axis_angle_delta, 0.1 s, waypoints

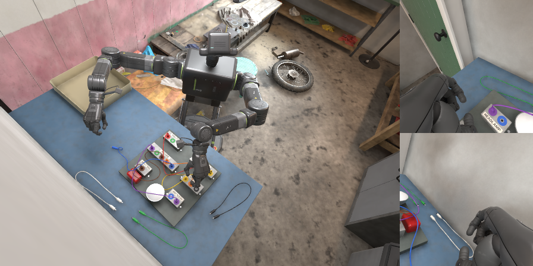R 538 -435 190, 37 21 -90, 93 0 38, 11, tips 17 28 106, 18 66 108, 6 43 74, -10 40 66, -21 39 59. L 687 -4 203, 24 -31 -92, -80 -61 0, 11, tips 18 -29 106, 18 -65 108, 6 -44 74, -10 -40 66, -21 -39 60. Base. Camera 1010 -29 1103, -53 3 -85, -15 98 13

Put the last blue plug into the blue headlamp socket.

right position: 0.1 0.1 0.0; rotation: -0.93 -0.22 -0.30 0.2; gripper: 1.1; thumb: 0.1 0.0 0.0; index: -0.1 0.0 0.0; middle: 0.0 0.0 0.0; ring: 0.0 0.1 0.0; little: 0.1 0.0 0.0
left position: 0.0 0.1 0.0; rotation: -0.24 -0.95 -0.22 0.2; gripper: 1.1; thumb: 0.0 0.0 0.0; index: 0.0 0.0 0.0; middle: 0.0 0.0 0.0; ring: 0.0 0.0 -0.1; little: 0.1 0.0 -0.1
base: 0.1 0.5 -3.4
